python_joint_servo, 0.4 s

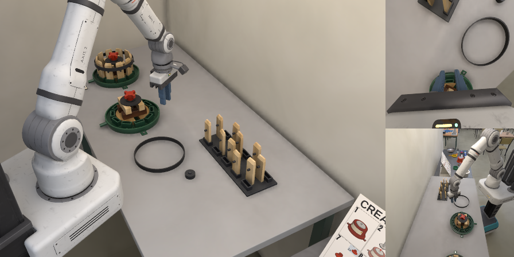R joints -9 31 112 1 36 -92, 545 78 141, 0 1 -100, -98 -19 0, 23. Torso joints 548. Base. Camera -313 -759 896, 62 51 -60, 62 -78 -2
arm.servo_j([-0.157, 0.548, 1.958, 0.009, 0.634, -1.608])
arm.gripper.move(0.023)
torso.move(0.548)
base.move(0.000, 0.000, 0.000)

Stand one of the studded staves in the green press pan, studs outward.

arm.servo_j([0.018, 0.570, 1.934, -0.002, 0.642, -1.469])
